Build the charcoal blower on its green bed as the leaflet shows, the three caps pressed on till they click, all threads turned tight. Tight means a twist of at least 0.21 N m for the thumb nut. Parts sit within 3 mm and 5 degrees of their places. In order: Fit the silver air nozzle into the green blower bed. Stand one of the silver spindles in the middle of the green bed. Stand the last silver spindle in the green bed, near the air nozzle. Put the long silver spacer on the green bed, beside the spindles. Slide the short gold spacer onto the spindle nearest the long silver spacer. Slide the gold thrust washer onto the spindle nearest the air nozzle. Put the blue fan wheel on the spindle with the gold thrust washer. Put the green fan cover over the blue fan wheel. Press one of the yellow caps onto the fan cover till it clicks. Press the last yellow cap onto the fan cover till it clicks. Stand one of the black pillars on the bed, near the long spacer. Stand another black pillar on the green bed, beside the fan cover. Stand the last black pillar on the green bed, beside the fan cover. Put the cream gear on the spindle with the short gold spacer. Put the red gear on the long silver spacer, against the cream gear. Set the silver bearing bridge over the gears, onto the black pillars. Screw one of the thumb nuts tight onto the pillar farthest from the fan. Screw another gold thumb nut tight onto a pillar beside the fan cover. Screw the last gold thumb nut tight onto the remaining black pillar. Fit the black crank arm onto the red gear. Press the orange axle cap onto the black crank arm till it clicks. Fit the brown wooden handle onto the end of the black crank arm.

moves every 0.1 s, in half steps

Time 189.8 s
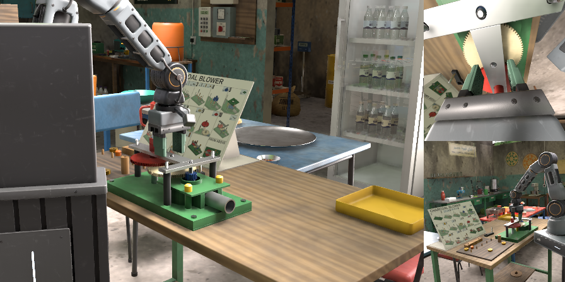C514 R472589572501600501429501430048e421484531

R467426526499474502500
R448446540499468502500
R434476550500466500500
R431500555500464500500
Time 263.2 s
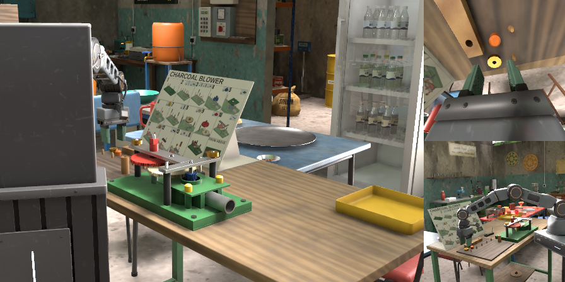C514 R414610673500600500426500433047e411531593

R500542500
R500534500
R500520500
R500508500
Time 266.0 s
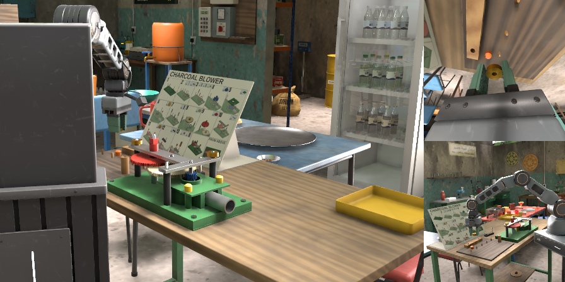C514 R422595655500600501474501403029e414508579

R540472413498426499500
R540476413499426502500
R538480417499428502500
R535482420498428499500
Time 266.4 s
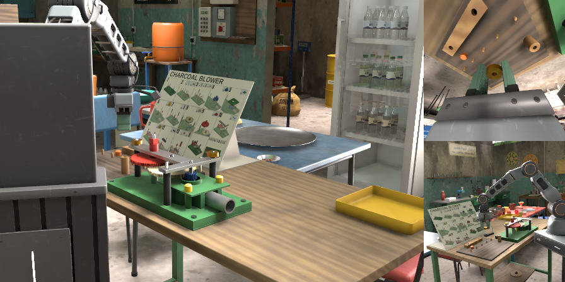C514 R431590637500600501529501404029e417496564

R536482423498426499500
R536480423499426502500
R536482423499428502500
R535482424498428499500
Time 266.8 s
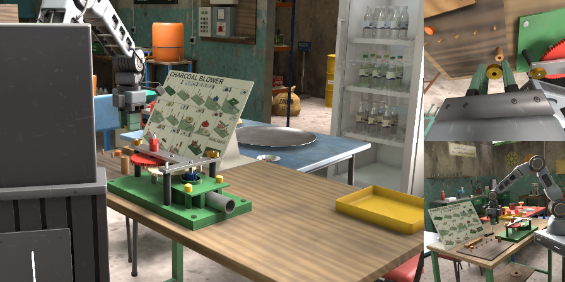C514 R439586620500600500576501435029e418489551

R534482426498426499500
R534482426500426500500
R534482426500426500500
R534480426498426499500
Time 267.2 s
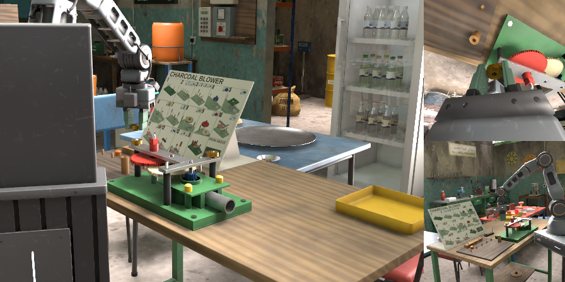C514 R446581603500600501599500486029e417484538

R535480424497428501500
R536482423499428502500
R536482423500426500500
R535480420498426499500
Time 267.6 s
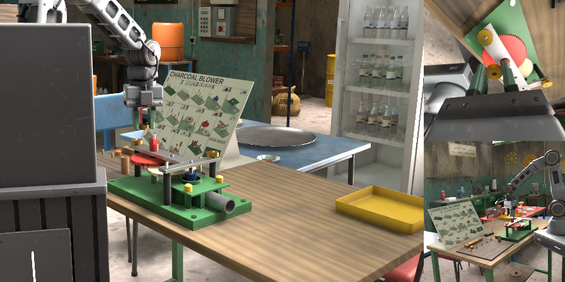C514 R454577586500600501591500541029e413482526

R538478417498428499500
R541478416500428500500
R540478413500428500500
R541480409498428499500
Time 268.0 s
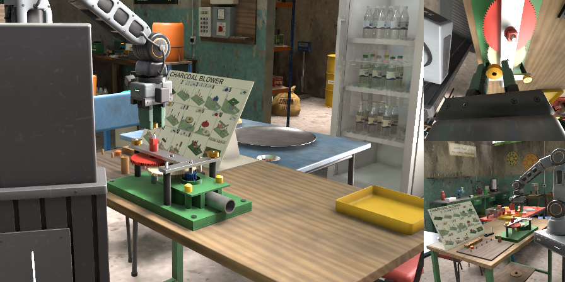C514 R463572568500600501556499583029e406482518

R542486407498432499500
R542500410500436500500
R538526424500444500500
R529548440498454499500
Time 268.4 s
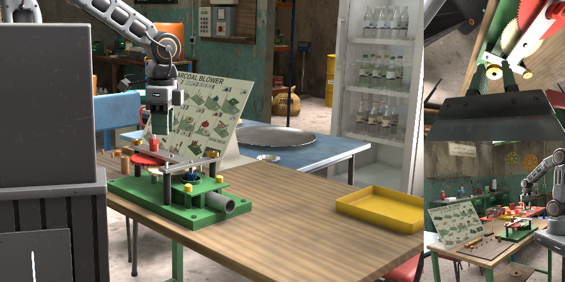C514 R471573548500600501511499599029e403482518

R517548465498472499500
R508536488
R503520499
R502508501
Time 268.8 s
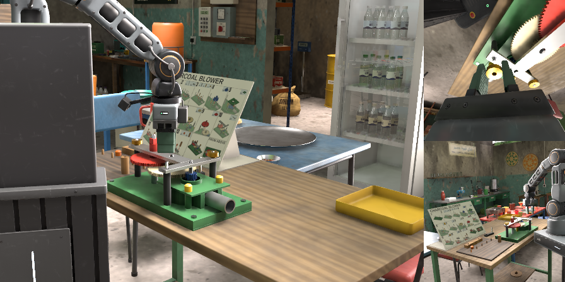C514 R474581544501600501499499600029e408482520

hold
hold
hold
R498504499
R498510499
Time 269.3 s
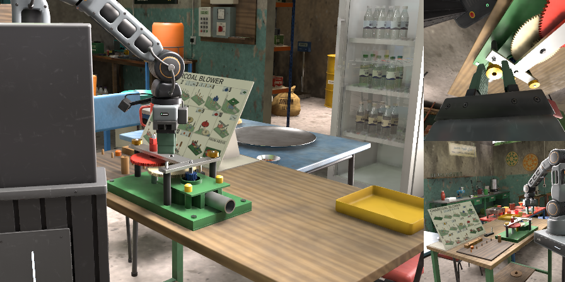C514 R474582544501600501499499600029e409482520

R500520500
R500526500
R500524500
R500518500
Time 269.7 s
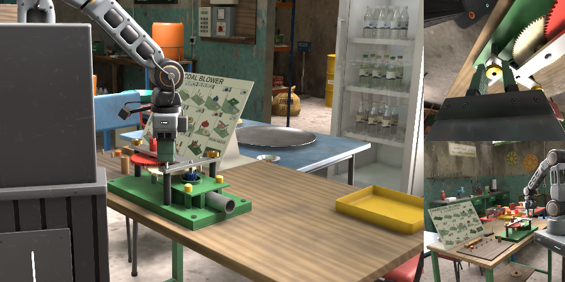C514 R473587544500600500499500600029e412482521

R500518500
R500518500
R500512500
hold
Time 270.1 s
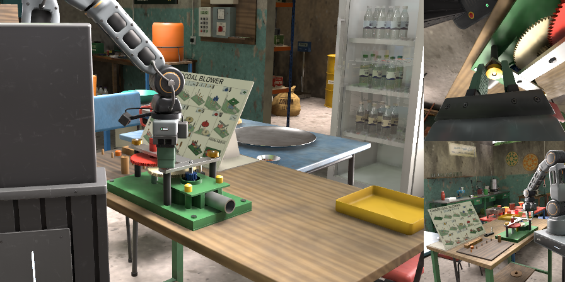C514 R474590544501600501499499600029e415482522

hold
R500504500499546502492
R500504500499590502500
R500504500499604502500
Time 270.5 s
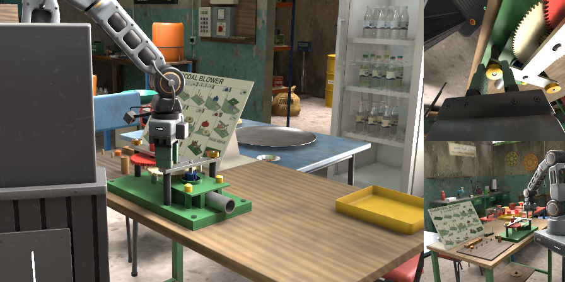C514 R474590544500600500532499595029e415482522

R500504500500606500500
R500502500500608500500
R500502500499606502500
R500502500499606502500
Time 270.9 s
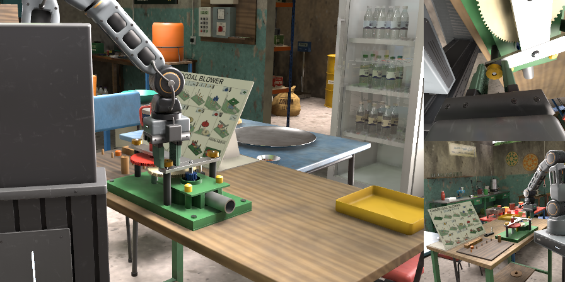C514 R474590544501600501591499542029e415482522

R500502500499606502500
R500502500499606502500
R500502500499606502500
R500502500499608502500
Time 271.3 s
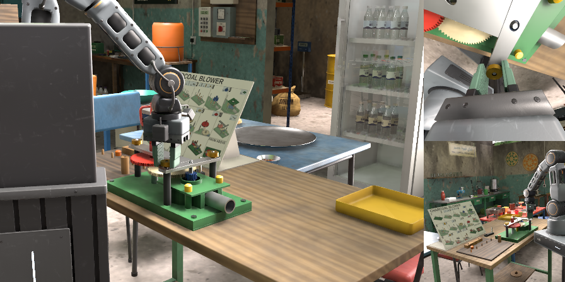C514 R473590544501600501593500463029e415482522

R500502500499608502500
R500502500500606500500
R500502500500606500500
R500502500499606502500
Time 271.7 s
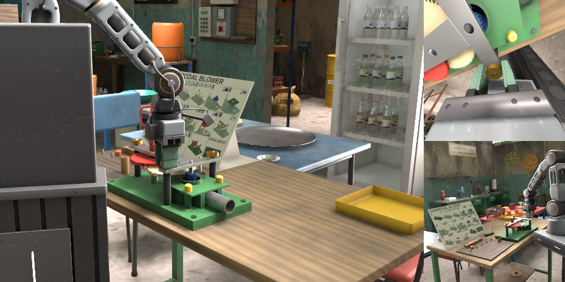C514 R473590544501600500537500407029e415482522

R500502500499606502500
R500502500500608500500
R500502500500608500500
R500502500499606502500
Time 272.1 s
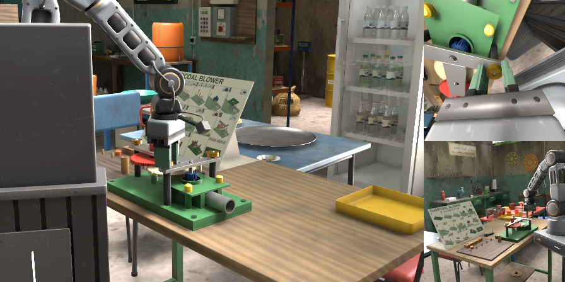C514 R473590544500600501458501409029e415482522

R500502500499606502500
R500502500497606501500
R500502500497606501500
R500502500500606500500
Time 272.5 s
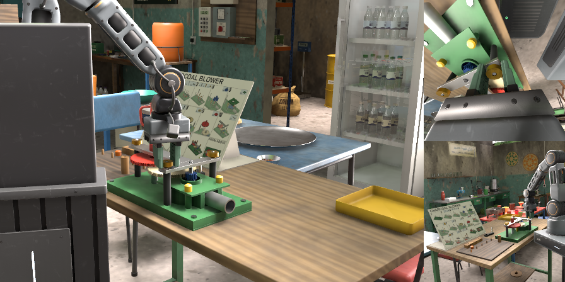C514 R473590544500600500405500468029e415482522

R500502500500606500500
R500502500499608502500
R500502500500608500500
R500502500500606500500
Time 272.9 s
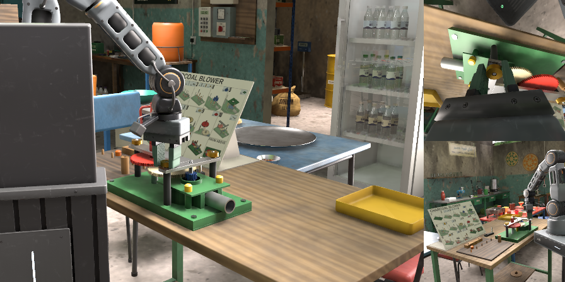C514 R474590544501600500412500547029e415482522

R500502500499598502500
R500502500499562502500
R500502500500522500500
hold
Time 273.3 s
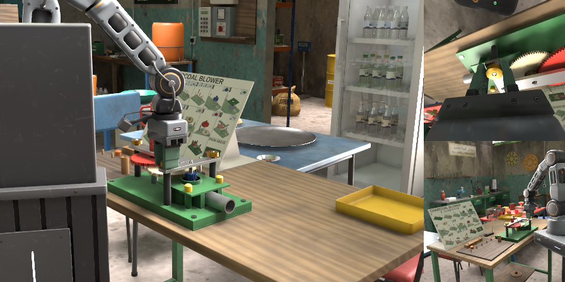C514 R474590544500600500443500582029e415482522

hold
R500502500500500500510
R500502500500500500505
hold
hold
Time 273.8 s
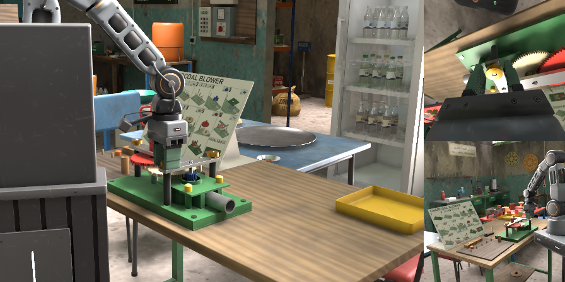C514 R474591544500600500443500582037e415482523

R500500500500476500500
R500498500500432500500
R500498500500404500500
R500500500500396500500
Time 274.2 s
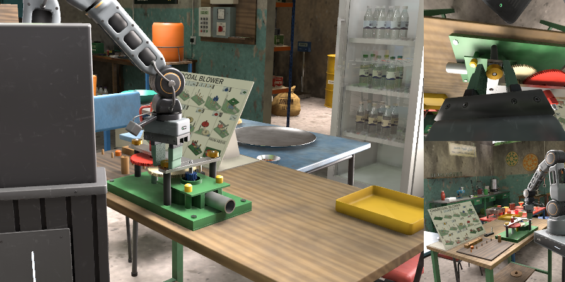C514 R474590544500600500409500541034e415482522

R500500500502394501500
R500500500502394501500
R500500500501394498500
R500500500501394498500
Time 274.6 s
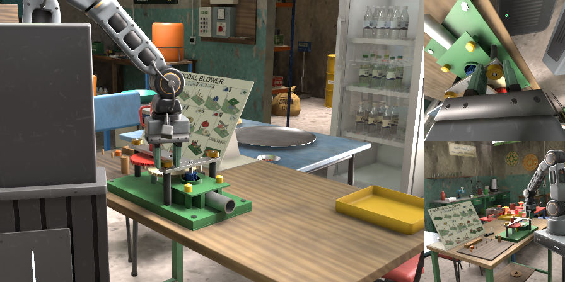C514 R474590544501600501408501461034e415482522

R500500500500394500500
R500500500500394500500
R500500500500394500500
R500500500500394500500
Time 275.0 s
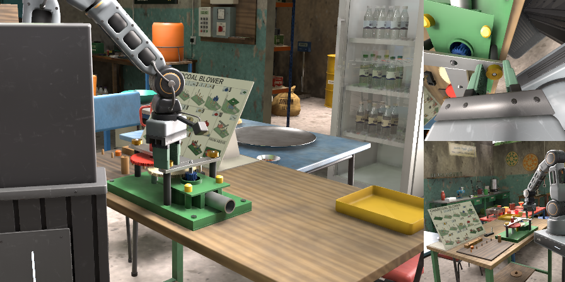C514 R474590544501600500466500406034e415482522

R500500500500394500500
R500500500502394501500
R500500500502394501500
R500500500500394500500
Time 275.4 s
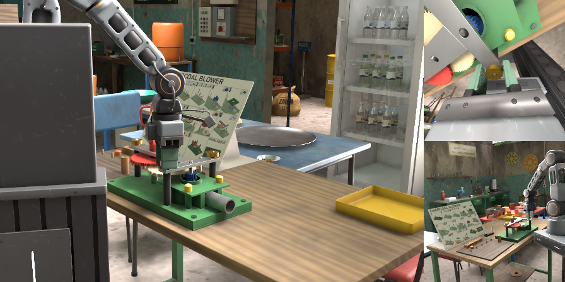C514 R474590544500600501545501411034e415482522

R500500500500394500500
R500500500500394500500
R500500500501394498500
R499500502501394498500
